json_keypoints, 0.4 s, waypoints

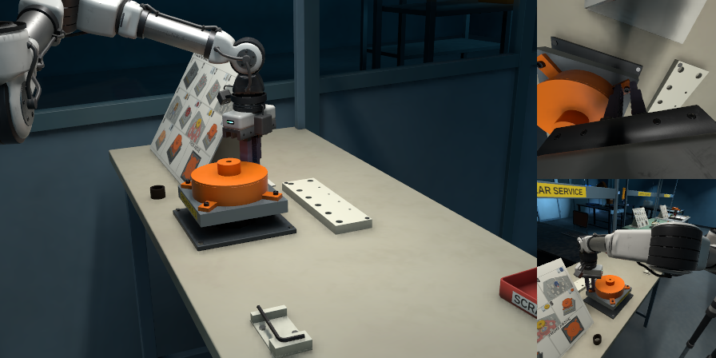R 700 210 84, 0 0 -100, 87 48 -1, 13. Base. Camera 263 -946 490, 36 87 -33, 92 -39 -3
{"arm": {"points": [701.0, 209.9, 204.0, 685.9, 201.5, 84.1, 715.1, 217.6, 84.0]}, "base": [0.0, 0.0, 0.000]}

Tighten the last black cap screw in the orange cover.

{"arm": {"points": [701.1, 209.8, 204.3, 691.6, 204.6, 84.3, 709.5, 214.5, 84.2]}, "base": [-0.1, 0.0, 0.000]}
